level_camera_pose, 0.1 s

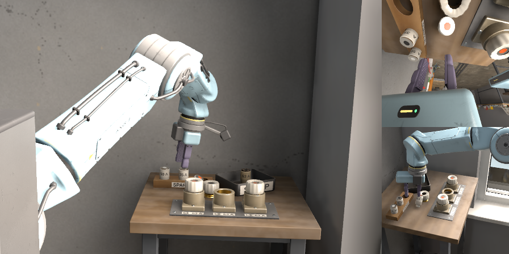R -9 326 1230, -15 99 3, 34 8 -94, 36. Camera 414, 0 19 98, 100 -2 0
R498581558485599503534508406036

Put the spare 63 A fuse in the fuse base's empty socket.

R503582556469595506511510401036
